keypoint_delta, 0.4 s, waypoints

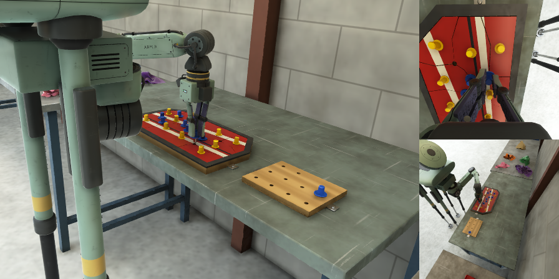R -20 379 1011, 0 100 0, -76 0 -65, 11. Base. Camera 446, 2 37 93, 100 -6 0

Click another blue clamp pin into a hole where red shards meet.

R499513500492501494508501508 B500500500
